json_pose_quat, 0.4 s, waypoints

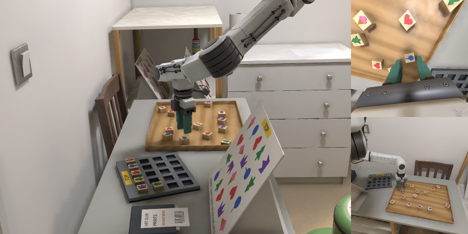R 699 -67 66, 0 0 -100, -54 84 0, 40. Base. Camera 611 1366 660, 8 -93 -36, -100 -7 -3
{"arm": {"position": [0.699, -0.067, 0.066], "rotation": [0.000, 0.279, -0.960, 0.000], "gripper": 0.040}, "base": [0.000, 0.000, 0.000]}

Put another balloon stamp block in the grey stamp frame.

{"arm": {"position": [0.700, -0.067, 0.031], "rotation": [0.000, 0.275, -0.962, 0.000]}}
